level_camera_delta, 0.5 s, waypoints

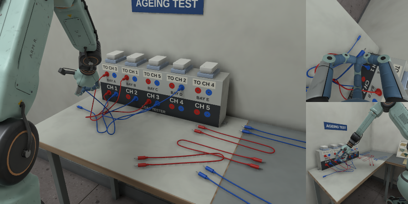R -299 404 979, -33 77 55, 44 -39 81, 0, tips 0 -9 132, 6 3 130, -7 6 133. Base. Camera 546, -1 43 90, 100 3 0

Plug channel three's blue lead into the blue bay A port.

R535461545506590504499t500512491i487493490m515489486 B500500500
